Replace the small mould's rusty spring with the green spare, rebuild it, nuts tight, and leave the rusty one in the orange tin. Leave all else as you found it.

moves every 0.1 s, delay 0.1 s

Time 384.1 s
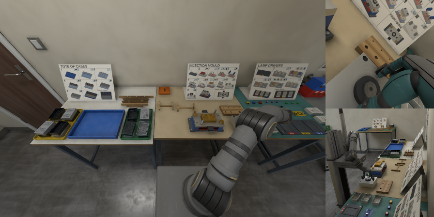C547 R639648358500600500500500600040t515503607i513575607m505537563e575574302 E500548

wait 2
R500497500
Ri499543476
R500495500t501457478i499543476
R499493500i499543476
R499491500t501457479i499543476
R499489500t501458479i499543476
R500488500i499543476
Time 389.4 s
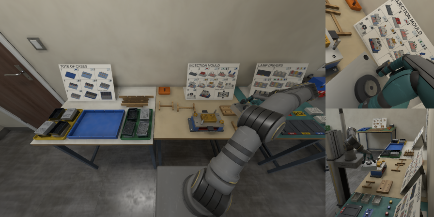C547 R625615359500600500465500594038t515506607i513578607m505537563e569565296 E500548

R472496501500480500500t500456481
R472496502500480501500
R472496501500480501500e494500505
R471496501500480501500t500456480
R471496501500480500500
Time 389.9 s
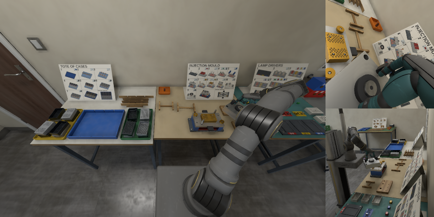C547 R613615360500600500438500579039t515506607i513578607m505537563e566564298 E500548

R472495501500480500500
R472495501500480500500
R472495502500480501500t500456479
R471496502499480501500
R472496502499480501500
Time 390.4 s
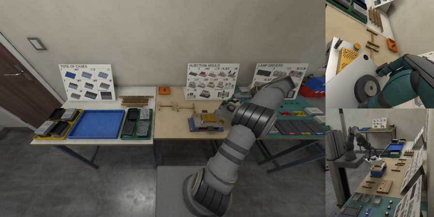C547 R601615361500600500417500556039t515506607i513577607m505537563e564563299 E500548

R472496501500480500500t500455478
R472496501500480500500
R472495501500480500500t499455478
R472495501500480500500
R472496501500480501500
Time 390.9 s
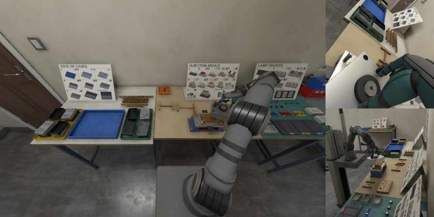C547 R589615362500600500404500528039t514505607i513577607m505537563e561563300 E500548

R472496501500480501500t499455478
R473497501500481500500
R476501501500483500500t499455478
R481507501500487500500t499455477
R488510500499492500500t498455477
